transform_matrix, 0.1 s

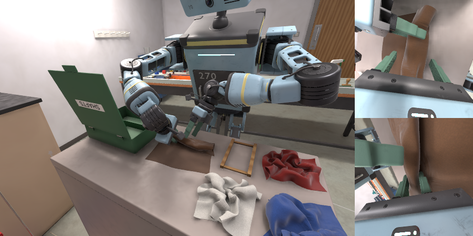R 420 -87 26, -65 0 -76, 76 0 -65, 26. L 405 -21 51, 41 -34 -85, -90 1 -44, 86. Base. Camera 946 226 420, -78 -44 -44, -47 88 -5
right matrix: 0.003 0.762 -0.647 0.420 1.000 -0.005 -0.001 -0.087 -0.004 -0.647 -0.762 0.026; gripper: 0.026
left matrix: -0.159 -0.899 0.408 0.405 -0.939 0.010 -0.344 -0.021 0.306 -0.438 -0.845 0.051; gripper: 0.086
base: 0.000 0.000 0.000

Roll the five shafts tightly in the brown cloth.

right matrix: 0.002 0.762 -0.648 0.420 1.000 -0.003 0.000 -0.087 -0.002 -0.648 -0.762 0.025; gripper: 0.022
left matrix: -0.160 -0.899 0.409 0.408 -0.939 0.010 -0.345 -0.022 0.306 -0.439 -0.845 0.044
